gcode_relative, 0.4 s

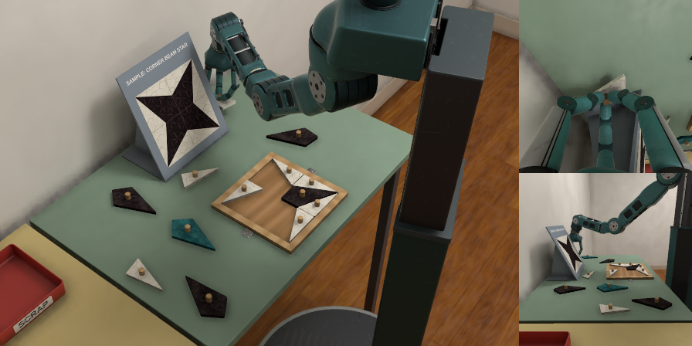R 485 -395 62, 5 16 -99, -38 92 13, 8, tips 0 -11 152, 11 7 152, -11 6 152. Base. Camera -107 1075 1290, 22 -68 -69, -95 -31 0

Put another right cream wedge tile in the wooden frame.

G91 G1 X-6.1 Y-20.0 Z1.8 A0.0 B0.0 C0.0 S0.0
M100 (thumb) 0.0 -1.1 0.3
M100 (index) 2.1 1.0 0.2
M100 (middle) -1.9 0.9 0.9
